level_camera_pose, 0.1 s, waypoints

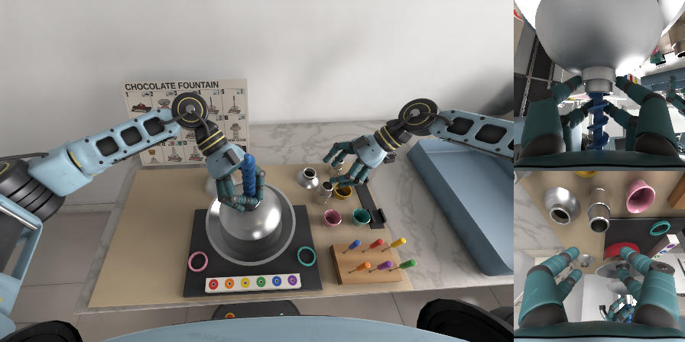R 218 466 338, -57 82 -3, 5 0 -100, 54, tips 19 -35 131, 19 35 131, -19 35 131, -19 -35 131. L -10 410 221, 55 67 -50, 67 0 74, 40, tips 18 27 131, 19 -29 131, -19 -8 126, -19 8 126. Base. Head -3 54. Camera 644, 0 81 59, 100 0 0
R554616334443582497505500400054t500500500i500500500m500500500r500500500 L497603305555567450567500574040t500500500i500500500m500500500r500500500 B500500500 E500500

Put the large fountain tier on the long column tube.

R555622334443582497504500400054 L497603305555567450568500573028t500501500i500499500m500499500r500501500 E499500
